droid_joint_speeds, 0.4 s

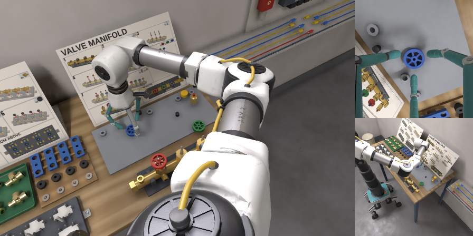R joints 60 44 -72 85 -111 84 89, 540 -207 41, 0 0 -100, -64 77 0, 59, tips 0 -36 199, 31 18 199, -31 18 199. Torso joints 510. Base. Camera 9 -193 769, 55 -20 -81, -38 -92 -3

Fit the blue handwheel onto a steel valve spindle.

[-0.04, -0.02, -0.01, -0.04, -0.03, -0.05, -0.02, 0.72, 0.000, 0.009, 0.000, -0.011, -0.009, 0.000, 0.010, -0.005, 0.000, 0.000, 0.000, 0.000, 0.000]
